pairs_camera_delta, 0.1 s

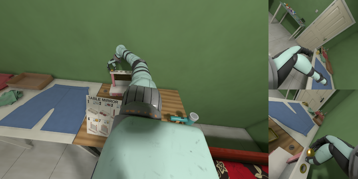R -204 -181 825, -4 71 71, -99 -13 7, 28, tips 13 19 104, 17 60 105, 3 59 105. L -421 324 152, -32 -69 65, 92 -39 4, 81, tips 13 10 103, 18 -89 104, 3 -89 105. Base. Head -80 45. Camera 719, 5 -71 -71

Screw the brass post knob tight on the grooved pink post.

R: position x=+0 y=-1 z=+0 rotation rx=+0.3 ry=+1.5 rz=+2.1 grip=-9 thumb thumb_x=+0 thumb_y=+5 thumb_z=+0 index index_x=+0 index_y=-4 index_z=+0 middle middle_x=+0 middle_y=-4 middle_z=+0 | L: position x=+0 y=+0 z=+0 rotation rx=+0.0 ry=+0.0 rz=+0.1 | base forward=+0 left=+0 turn_left=+0.0 | head pan=+0.1 tilt=+0.0
